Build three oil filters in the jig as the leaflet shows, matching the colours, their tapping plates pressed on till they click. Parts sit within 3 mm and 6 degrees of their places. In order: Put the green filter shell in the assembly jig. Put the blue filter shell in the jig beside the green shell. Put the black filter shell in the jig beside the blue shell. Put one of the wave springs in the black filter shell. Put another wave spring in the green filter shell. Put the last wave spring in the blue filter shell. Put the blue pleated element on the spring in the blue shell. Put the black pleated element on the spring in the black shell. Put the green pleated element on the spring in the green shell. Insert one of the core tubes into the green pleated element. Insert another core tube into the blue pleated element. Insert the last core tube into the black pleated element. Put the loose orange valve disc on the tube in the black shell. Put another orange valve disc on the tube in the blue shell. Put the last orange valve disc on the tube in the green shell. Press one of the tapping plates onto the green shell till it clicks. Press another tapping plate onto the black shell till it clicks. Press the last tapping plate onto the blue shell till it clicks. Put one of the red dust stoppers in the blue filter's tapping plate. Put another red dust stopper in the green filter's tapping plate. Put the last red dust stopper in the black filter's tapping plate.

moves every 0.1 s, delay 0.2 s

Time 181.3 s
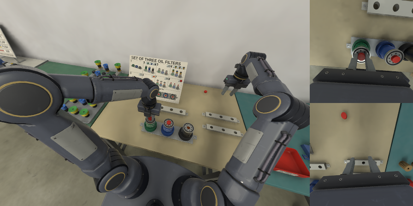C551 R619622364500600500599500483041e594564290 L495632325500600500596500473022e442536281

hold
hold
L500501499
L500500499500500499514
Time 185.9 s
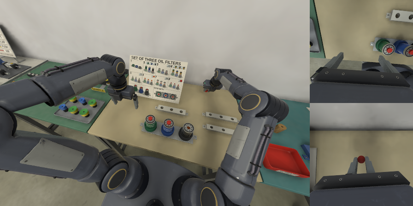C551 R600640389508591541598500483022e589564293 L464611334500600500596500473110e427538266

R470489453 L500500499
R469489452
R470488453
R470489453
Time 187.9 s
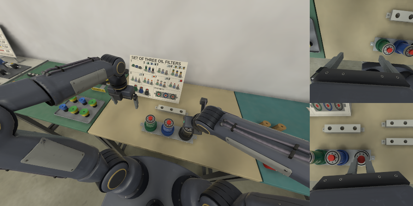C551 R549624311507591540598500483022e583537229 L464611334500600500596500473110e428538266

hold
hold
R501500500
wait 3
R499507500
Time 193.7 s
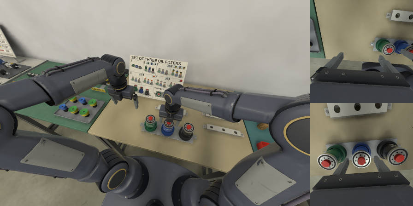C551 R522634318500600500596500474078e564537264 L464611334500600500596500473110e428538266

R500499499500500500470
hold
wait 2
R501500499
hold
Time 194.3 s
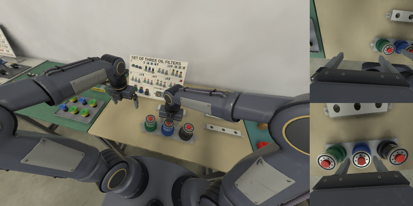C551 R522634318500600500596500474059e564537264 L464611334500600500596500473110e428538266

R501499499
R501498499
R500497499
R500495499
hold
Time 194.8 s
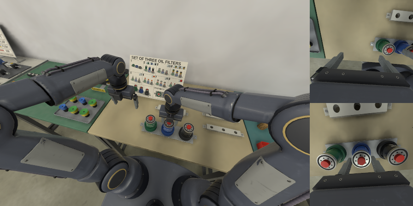C551 R522633318500600500596500474059e564537264 L464611334500600500596500473110e428538266

hold
hold
R500500499
R500501499
R500502499
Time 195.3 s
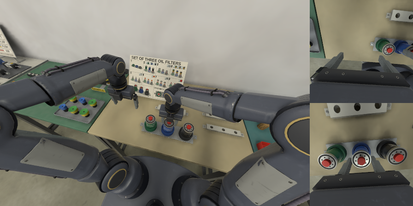C551 R522633319500600500596500474059e564537264 L464611334500600500596500473110e428538266

R501502499
hold
hold
hold
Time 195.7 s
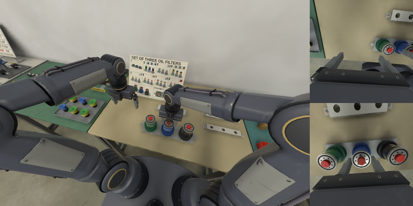C551 R522634319500600500596500474059e564537264 L464611334500600500596500473110e428538266

hold
hold
hold
R501500498500500500515
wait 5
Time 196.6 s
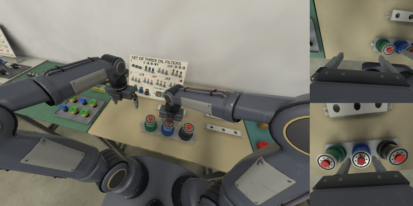C551 R522634318500600500596500474074e564537264 L464611334500600500596500473110e428538266

R500493499
R500482499
R506469498
R515461495
R527461492500500500516
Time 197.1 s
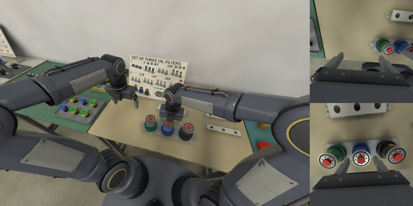C551 R523627318500600500596500474074e566536261 L464611334500600500596500473110e428538266

R539470488
R547481487500500500525
R550489486
R551493485500500500533
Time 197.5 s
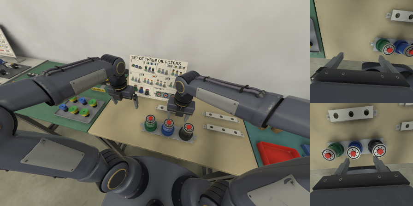C551 R537614314500600500596500474074e575535248 L464611334500600500596500473110e428538266

R552495485
R552496485500500499510
R552496485
R545496487
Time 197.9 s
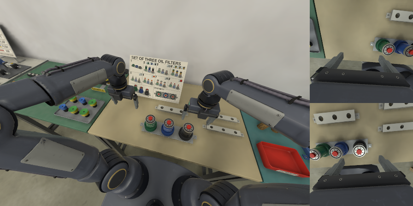C551 R556612309499600500596501474110e582536235 L464611334500600500596500473110e428538266

R536497490
R524498493
R510499496
hold
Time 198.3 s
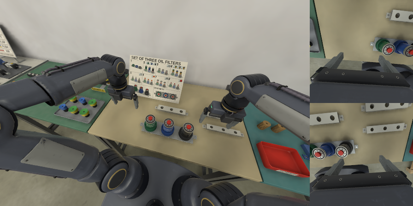C551 R574611304500600500597500474110e583537228 L464611334500600500596500473110e428538266

hold
hold
hold
hold
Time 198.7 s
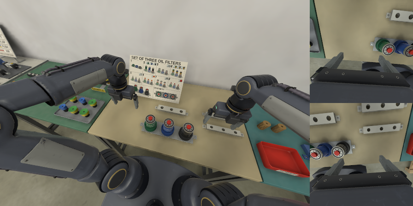C551 R575611304500600500597500474110e584537227 L464611334500600500596500473110e428538266

R499499500
hold
hold
hold
hold
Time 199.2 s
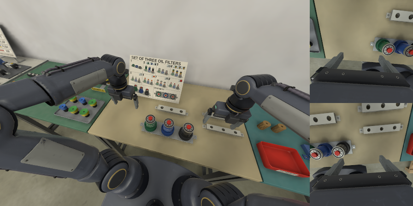C551 R575611304500600500597500474110e584537228 L464611334500600500596500473110e428538266

hold
hold
hold
hold
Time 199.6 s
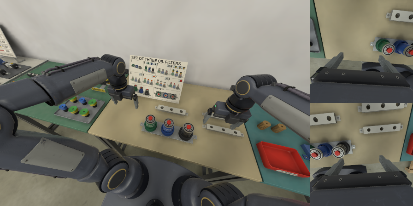C551 R575611304500600500597500474110e584537228 L464611334500600500596500473110e428538266

hold
hold
hold
hold
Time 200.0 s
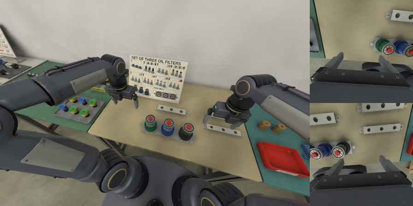C551 R575611304500600500597500474110e584537228 L464611334500600500596500473110e428538266

done
